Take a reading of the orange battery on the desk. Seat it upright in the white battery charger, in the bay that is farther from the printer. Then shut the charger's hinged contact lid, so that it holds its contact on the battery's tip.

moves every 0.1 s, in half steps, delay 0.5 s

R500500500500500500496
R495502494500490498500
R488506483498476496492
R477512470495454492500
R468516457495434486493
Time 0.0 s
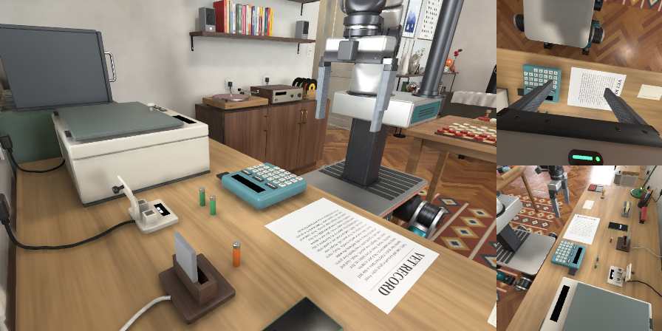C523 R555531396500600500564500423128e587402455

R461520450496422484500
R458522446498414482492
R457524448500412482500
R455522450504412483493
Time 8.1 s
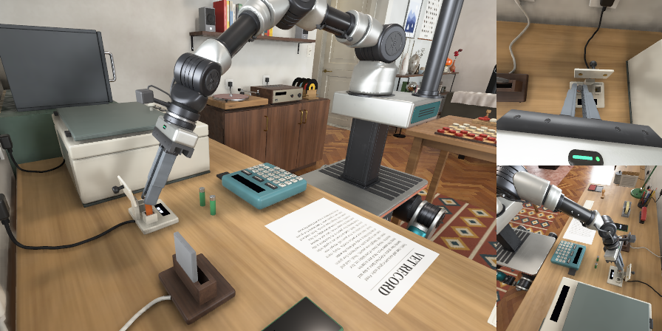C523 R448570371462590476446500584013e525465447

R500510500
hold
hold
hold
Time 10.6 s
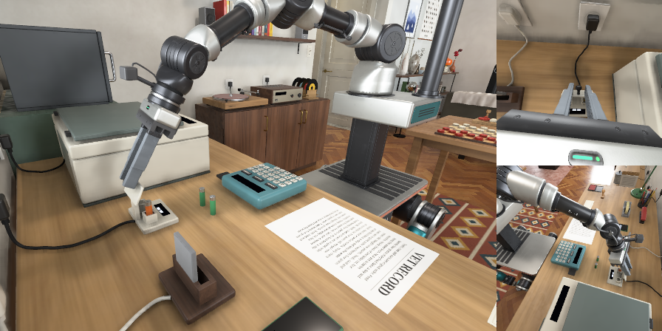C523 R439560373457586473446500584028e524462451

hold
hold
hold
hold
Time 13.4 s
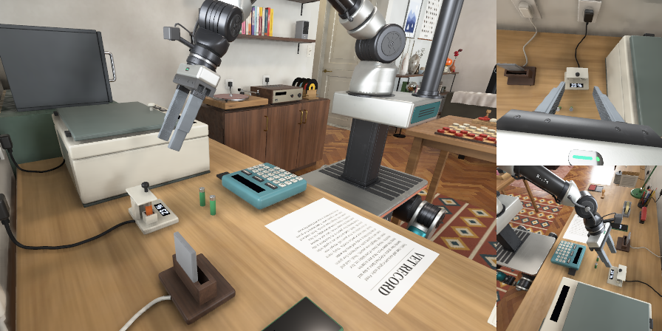C523 R456542387460588474446500584070e533434464

hold
hold
hold
hold
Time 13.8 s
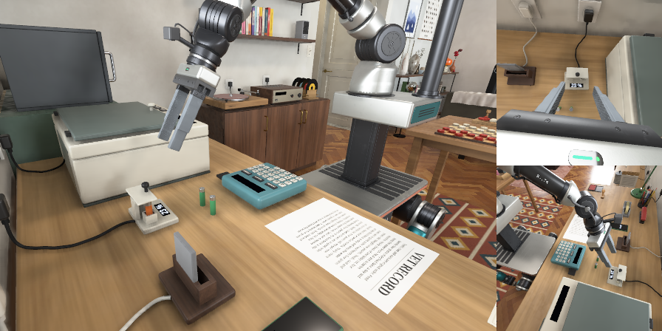C523 R456542387460588474446500584070e533434464

hold
hold
hold
hold
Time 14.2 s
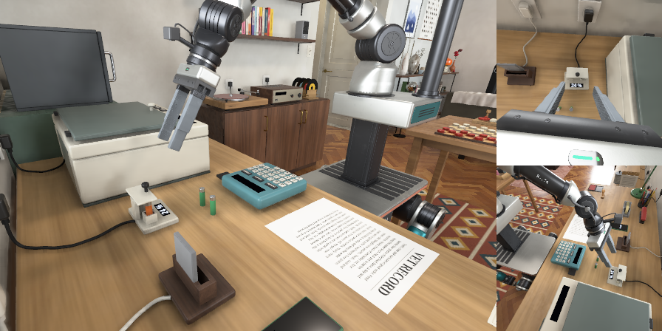C523 R456542387460588474446500584070e533434464

done
